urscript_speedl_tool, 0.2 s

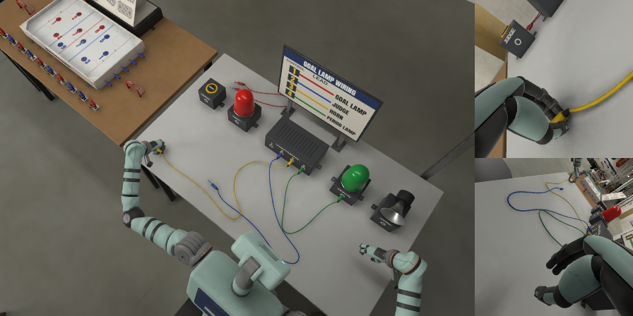R 463 1384 204, 2 100 4, -77 -1 64, 28, tips 13 19 104, 18 60 105, 4 60 106. L -413 1514 719, -3 100 5, -62 2 -78, 10, tips 13 -30 103, 17 -51 105, 3 -52 105. Base. Camera 1526, -2 91 41, 100 3 0

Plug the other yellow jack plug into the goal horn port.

speedl(in_tool([0.000, 0.000, 0.000, 0.00, 0.00, 0.00]), a=5) # right
rq_move(165) # right
set_thumb([0.000, 0.000, 0.000]) # right
set_index([0.000, 0.000, 0.000]) # right
set_middle([0.000, 0.000, 0.000]) # right
speedl(in_tool([0.000, 0.000, 0.000, 0.00, 0.00, 0.00]), a=5) # left
rq_move(255) # left
set_thumb([0.000, 0.000, 0.000]) # left
set_index([0.002, 0.006, 0.000]) # left
set_middle([0.000, 0.000, 0.000]) # left
set_base([0.000, 0.000, 0.00])
